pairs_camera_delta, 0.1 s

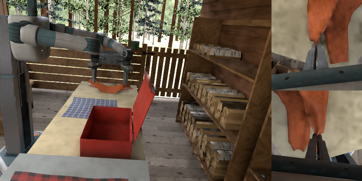R -351 -81 1676, -11 94 33, -44 26 -86, 4. L -90 -56 1684, -9 94 33, -50 -33 80, 5. Base. Camera 1386, 9 -94 -33

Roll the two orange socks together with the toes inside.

R: position x=-1 y=-10 z=+55 rotation rx=+0.5 ry=-0.8 rz=-0.5 grip=-4 | L: position x=+3 y=-18 z=+50 rotation rx=+0.0 ry=-1.0 rz=-0.3 grip=+1 | base forward=+0 left=+0 turn_left=+0.0
